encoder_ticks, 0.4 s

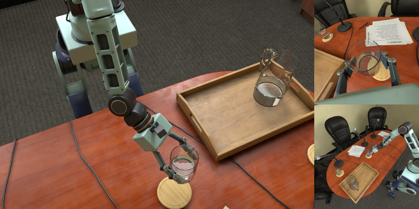R joints 3 41 0 112 120 32 31, 658 94 130, 64 42 -64, 55 -83 0, 80. Torso joints 327. Camera 982 -140 969, -55 24 -80, 41 91 -1
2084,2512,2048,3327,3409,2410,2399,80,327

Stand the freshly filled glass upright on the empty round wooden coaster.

2100,2583,2027,3278,3445,2432,2369,71,327
